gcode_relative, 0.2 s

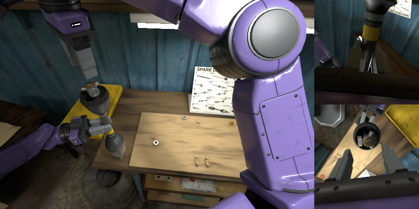R 483 11 536, 7 4 -100, 93 37 8, 60. L 492 10 290, -16 -99 1, 99 -16 0, 25. Base. Head -23 45. Camera 126 -32 714, 65 -28 -71, -40 -92 0

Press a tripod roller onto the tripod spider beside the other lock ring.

T1 G91 G1 X2.4 Y1.4 Z-17.4 A-1.1 B1.9 C-3.9 S60.2
T2 G91 G1 X0.0 Y0.0 Z0.0 A0.0 B0.0 C0.0 S14.5
